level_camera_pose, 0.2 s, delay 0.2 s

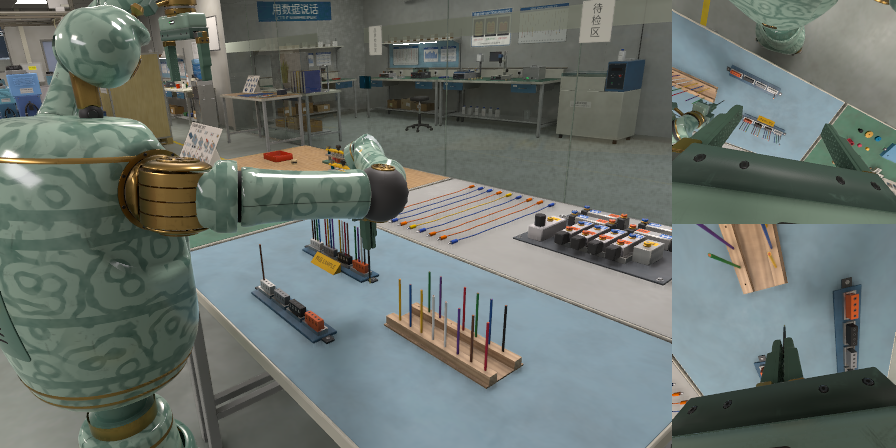R 53 431 1055, 1 100 0, -82 1 -58, 4. L -318 36 1103, 0 100 0, -75 0 66, 110. Base. Camera 1405, -2 34 94, 100 6 0
R513608514501600500418501442004 L420509526500600500425500566110 B500500500

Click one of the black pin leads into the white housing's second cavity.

R490606522501600500418501442000
